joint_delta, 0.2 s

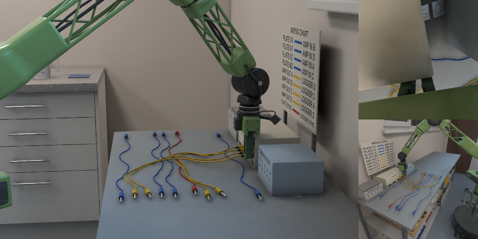R joints 19 51 92 0 37 21, 891 -284 31, -1 1 -100, -65 -76 0, 12. Torso joints 658. Base. Camera -433 -1349 538, 68 70 -22, 72 -70 -1

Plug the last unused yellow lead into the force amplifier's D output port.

R499499504493492506512
